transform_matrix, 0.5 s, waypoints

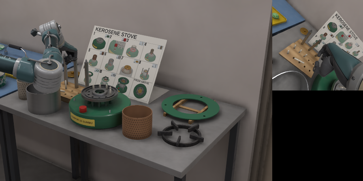R 546 -213 155, 0 0 -100, 99 15 0, 8, tips 17 30 106, 18 64 108, 6 43 75, -10 40 66, -22 39 59. Base. Camera -741 -1520 840, 75 53 -40, 58 -81 1
matrix: -0.151 0.989 0.000 0.546 0.989 0.151 -0.002 -0.213 -0.002 0.000 -1.000 0.155; gripper: 0.008; thumb: 0.017 0.030 0.106; index: 0.018 0.064 0.108; middle: 0.006 0.043 0.075; ring: -0.010 0.040 0.066; little: -0.022 0.039 0.059
base: 0.000 0.000 0.000

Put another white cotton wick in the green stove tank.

matrix: -0.167 0.986 -0.002 0.546 0.986 0.167 0.000 -0.213 0.001 -0.002 -1.000 0.024; little: -0.021 0.040 0.059
